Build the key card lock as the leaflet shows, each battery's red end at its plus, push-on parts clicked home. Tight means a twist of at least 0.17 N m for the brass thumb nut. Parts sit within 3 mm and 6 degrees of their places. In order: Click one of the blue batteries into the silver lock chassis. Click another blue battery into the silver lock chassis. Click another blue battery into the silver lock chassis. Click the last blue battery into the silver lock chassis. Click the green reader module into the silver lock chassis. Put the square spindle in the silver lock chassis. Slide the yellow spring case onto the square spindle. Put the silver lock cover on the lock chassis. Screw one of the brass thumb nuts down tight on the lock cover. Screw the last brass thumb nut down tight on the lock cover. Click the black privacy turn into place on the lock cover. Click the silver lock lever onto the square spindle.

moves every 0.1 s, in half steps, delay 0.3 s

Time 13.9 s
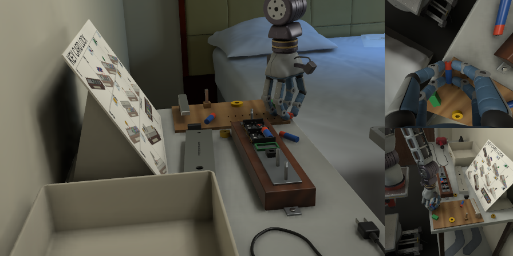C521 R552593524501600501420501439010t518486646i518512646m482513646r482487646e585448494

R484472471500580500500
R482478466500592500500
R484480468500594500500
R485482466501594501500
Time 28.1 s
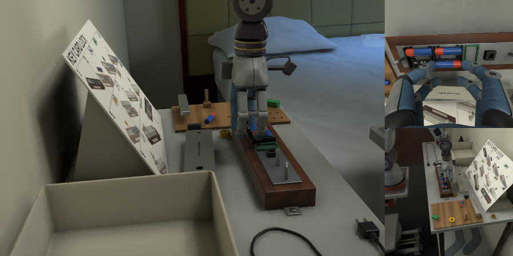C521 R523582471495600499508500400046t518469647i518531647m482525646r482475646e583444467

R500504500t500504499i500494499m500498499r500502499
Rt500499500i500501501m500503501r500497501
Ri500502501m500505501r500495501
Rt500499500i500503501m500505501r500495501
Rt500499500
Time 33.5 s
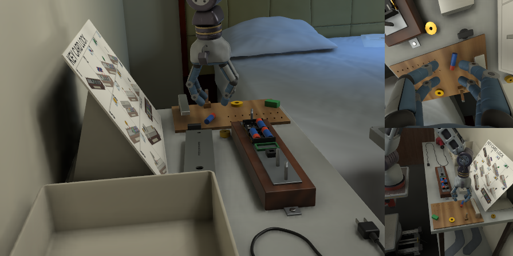C521 R508582524504600509404502527038t519473647i518527646m482527646r482473646e568454488

R500500500500500500500
hold
R500510500t500503500i500497500m500497500r500503500
R500524500500498500500t500507500i500493500m500494500r500506500
R497532500t500510500i500490500m500491500r500509500
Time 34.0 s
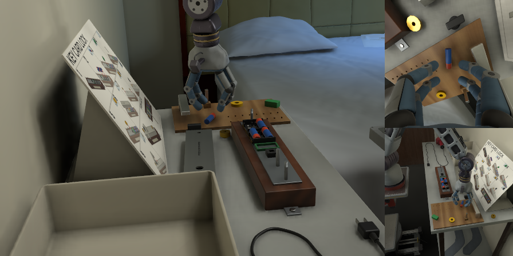C521 R508586527504599510407500537038t519473647i518527646m482527646r482473646e565457491

R500528500t500511500i500489500m500489500r500511500
R500522500t500505500
R500512500t500504498i500494498m500494498r500505498
Rt500501500i500499500m500499500r500501500
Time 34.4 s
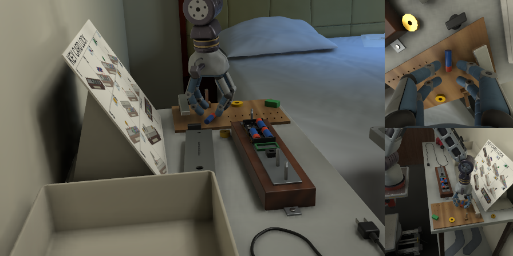C521 R507590527504599510407500537026t519480647i518521646m482522646r482478646e563459492

Rt500504501i500497501m500498501r500502501
Rt500498501i500502501m500498501r500502501
R500504500t499500500i500499500m500499500r500501500
Rt500504498i500494498m500495498r500504498
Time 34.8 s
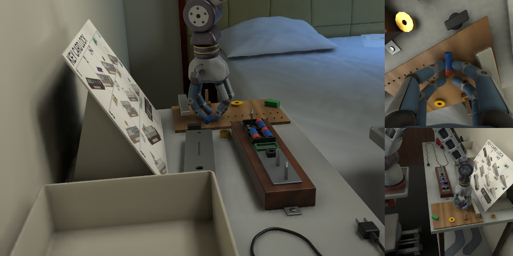C521 R507593527504599510407500537012t519486646i518514646m482513645r482486645e561460493

Rt500507497i500491496m500492496r500508496
hold
R503492497500504500500t500507498i500491497m500495498
R504470493500514500500
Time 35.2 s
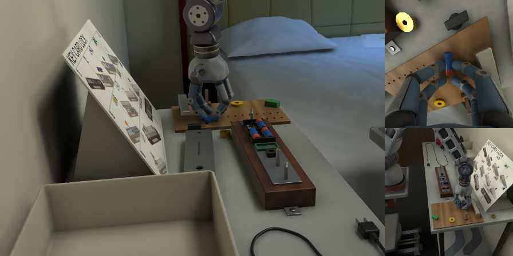C521 R507592527504599510407500537011t519486646i518513646m482512646r482488646e561460493

R510454479499536504500
R516452460497568506500
R523460447496588507500
R523468444496596504500
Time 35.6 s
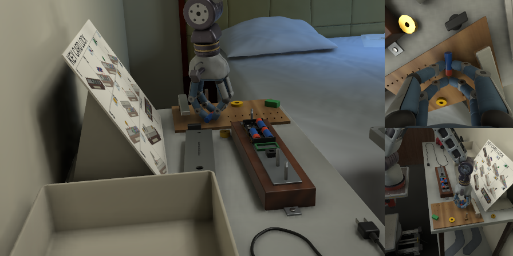C521 R508590526504599509409500541009t519488646i518513646m482506644r482493644e563459492

R525476446496596504500
R523480444494596503500
R523480444494598503500
R525482446494598500500
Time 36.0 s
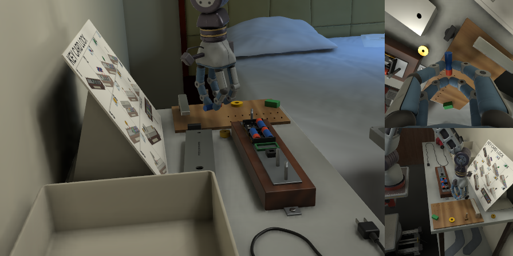C521 R512581517504600505445498583009t519488646i518513646m482506644r482493644e570452486

R526482444496596499500
R525482443494596497500
R525484443494598497500
R525486446494598494500
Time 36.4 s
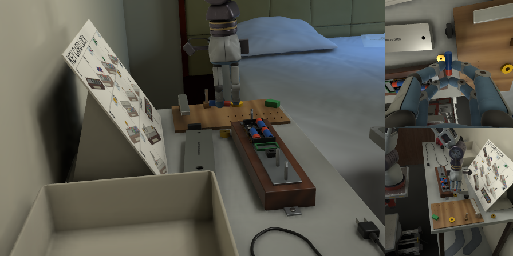C521 R517577505503600499512501599009t519488646i518513646m482506644r482493644e577448481

R525492446493598493500
R523502444494596492500
R522518452494584492500
R515536464496562493500
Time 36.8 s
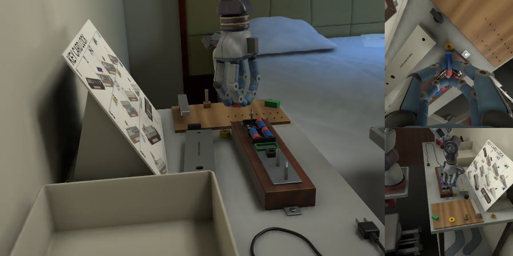C521 R522574493502600493573503568009t519488646i518513646m482506644r482493644e583444476

R508536480497538497500
R503520491499516499500
R501504499
hold
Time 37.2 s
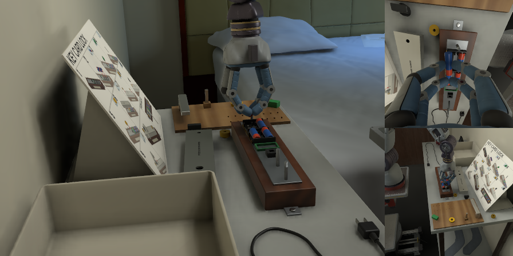C521 R526577483502599488599500516009t519488646i518513646m482506644r482493644e584444473

hold
R500504500
R500506500
R500508500
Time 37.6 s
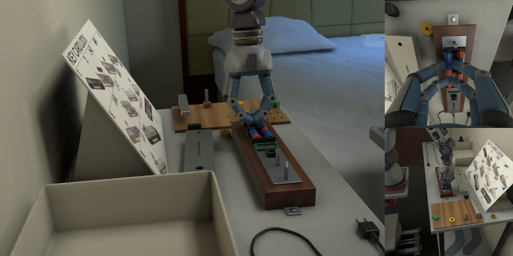C521 R526580481502599487600499508009t519488646i518513646m482506644r482493644e583444474

R500510500
R500512500
R500510500
R500508500
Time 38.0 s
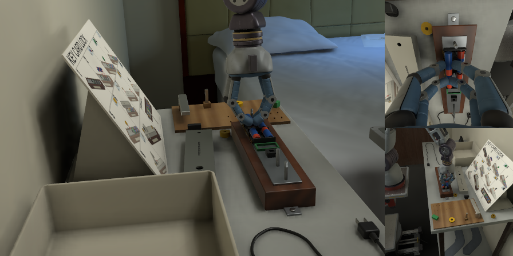C521 R526581481502599488600500509009t519488646i518513646m482506644r482493644e582445474

R500506500
hold
Rt500505498i499493497m500499500r500501500
hold
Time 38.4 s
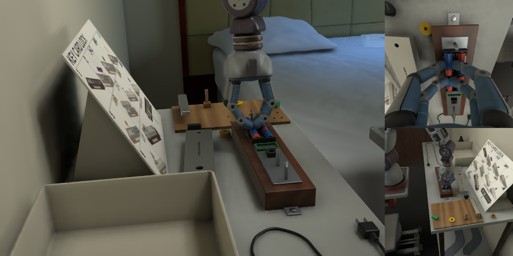C521 R526583481502599487600499509009t519487646i518512646m482506644r482493644e580445474

hold
R500504500t500503499i500497499m500500501r500501500
R500502500t500501500i500500501m500500501
Rt500499500i500501500m500501500r500500499
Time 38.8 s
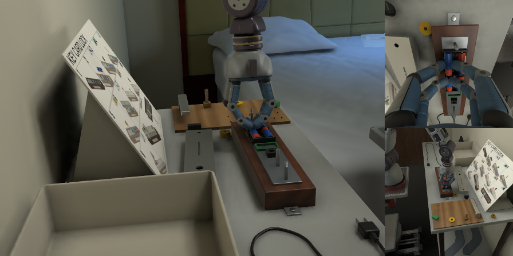C521 R526583481502599487600499509009t519487647i518512646m482506643r482492644e580445474

R500502500i500501500r500499500
R500500500i500502500m500502500
R500498500t500499499m500502500r500498500
R501492499503500503500t500495499i500507500m500506500r500495500
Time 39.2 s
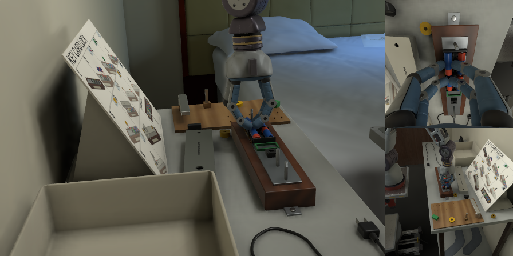C521 R526583481502599487600499509011t519486647i518512646m482507644r482492644e580445474

R501486499506500503500t500495500i500508501m500508502r500493502
R501482499i500506500m500508502r500492502
R500484500i500502500m500506502r500494502
Rm500504502r500496501
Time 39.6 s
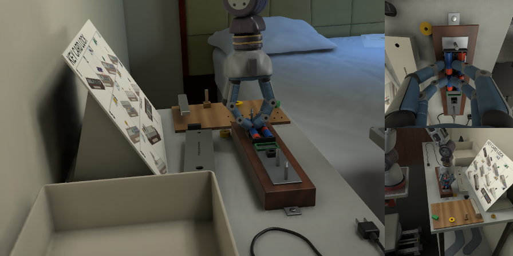C521 R526582481501599488600500509015t519484646i518515646m482509643r482490644e581445474

Rm500503501
R500500500
hold
Rt500502500m500499500r500501500
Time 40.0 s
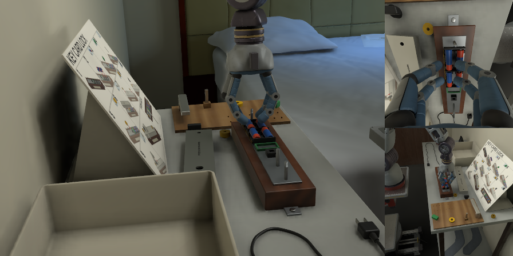C521 R526579481500600490600500509024t519480647i518520646m482517646r482482646e584444473

Rt500505500i500496500m500496500r500504500
R500502500t500505500
R500504500t500505500i500496500m500496500r500504500
Rt500505500i500496500m500496500r500504500
R500502500t500505500i500496500m500496500r500504500
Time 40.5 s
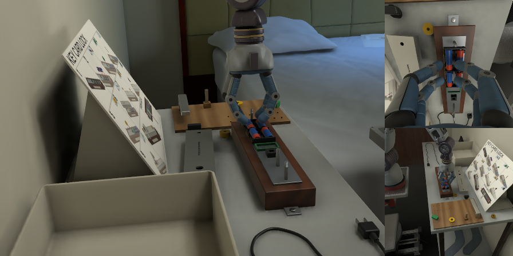C521 R526579481500599490600500509019t519483647i518518646m482517646r482483646e584444473

R500502500t500505500i500496500m500496500r500504500
R500506500t500505500i500496500m500496500r500504500
R500508500t500505500i500496500m500496500r500504500
R500514500t500504500i500496500m500496500r500504500
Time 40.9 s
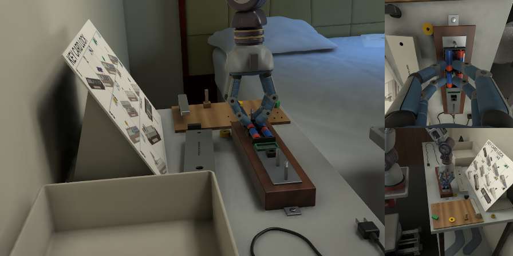C521 R526580481501599490600500509008t519490647i518514646m482512646r482488646e584444473

R500520500i500496500m500495500r500505500
R500524500t500501500i500496500
R501526499t500506497i500491496m500492496r500508496
R501532499
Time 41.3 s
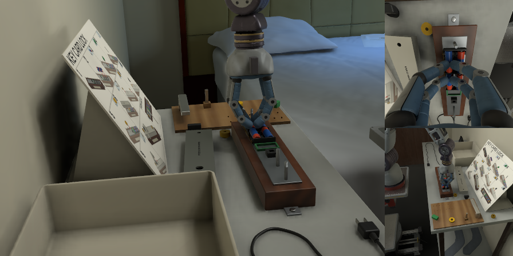C521 R526582481500599490600500509000t519495647i518510646m482508646r482492646e582445473

R501534499
hold
hold
R503510500t500504499i500491497m500491497
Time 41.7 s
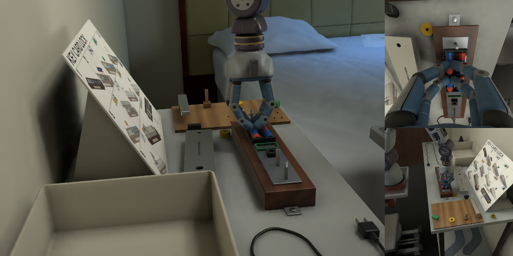C521 R526583481500600491600501509000t518496645i518511646m482509646r482494646e581445473

R503488500t500495501i500499500m500500499r500497500
R503468503t500478502i500516501m500517501r500480501
R504454510497504500500t500468501i500528501m500530501r500469501
R512454539499514501500t500473500i500526501m500527501r500472501
R521464570499524501500i500516500
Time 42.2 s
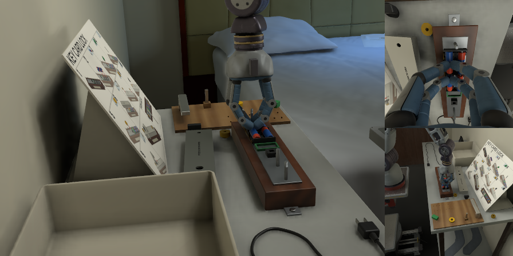C521 R526582481501600491600500509000t518495646i518509645m482507646r482494645e582445473

R527488593500530500500
R530510604500534500500
R532524608500536500500
R532526608500536500500m500501500
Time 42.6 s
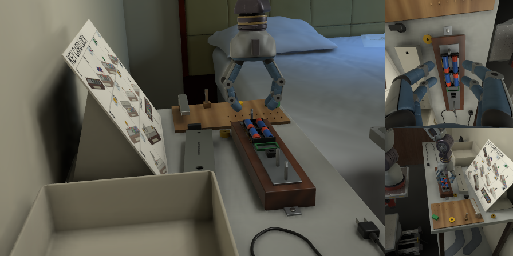C521 R529573489499599489600501499057t518463647i518536647m482536647r482464647e591442474

R531528606499536499500
R531528606499536499500
R533528604500536500500
R529526600500534500500
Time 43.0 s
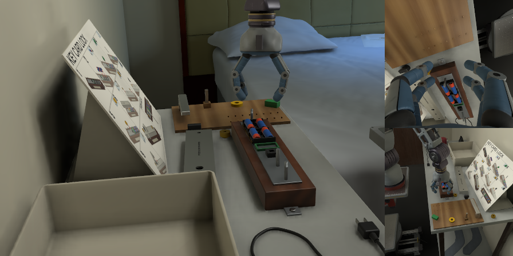C521 R536577511496599489597501474060t518462646i518538647m482538647r482462647e590443483

R524522584499528501500
R519518563500520500500
R510510535500512500500
R503504511
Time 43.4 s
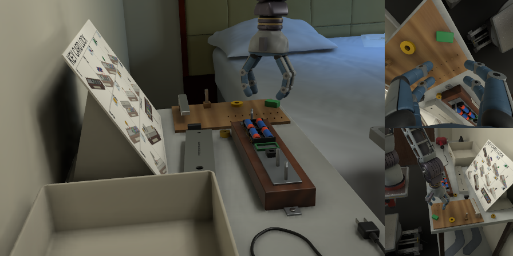C521 R543582533493599489587500450060t518462646i518538647m482538647r482462647e588447496

hold
hold
R501512499t500502500i500498500m500498500r500502500
R501526499t500505500i500495500m500495500r500505500
